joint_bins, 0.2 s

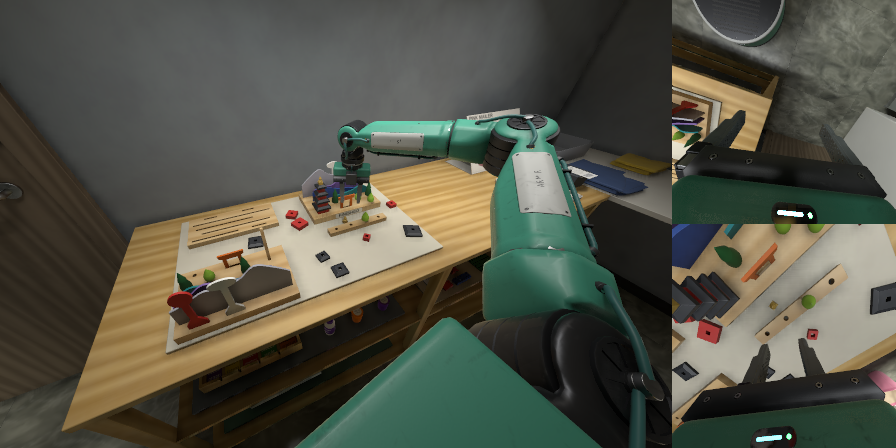R joints 114 58 -120 86 -77 82 63, 627 -453 152, 0 0 -100, -64 -77 0, 42. L joints 116 75 -96 124 107 -102 51, 431 364 255, 0 0 -100, 0 100 0, 110. Torso joints 545. Base. Head -34 39. Camera 125 -48 567, 64 -44 -63, -57 -82 0

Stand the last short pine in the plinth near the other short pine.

123 136 126 119 125 124 112 98 128 128 128 128 128 128 128 255 129 128 128 128 128 128
